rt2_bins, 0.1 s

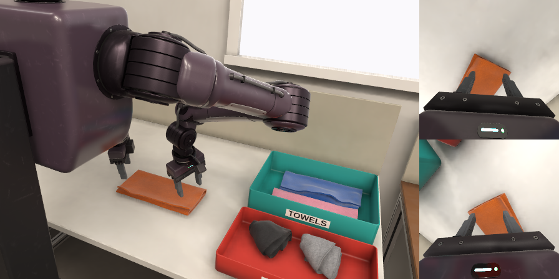R 391 -127 906, 25 -1 -97, -87 43 -23, 62. L 384 117 906, 25 2 -97, 86 45 23, 62. Base. Camera -380 -521 1498, 82 36 -44, 42 -91 5

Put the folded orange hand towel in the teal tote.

0 131 128 128 133 133 116 110 129 128 128 125 133 138 110 128 128 128
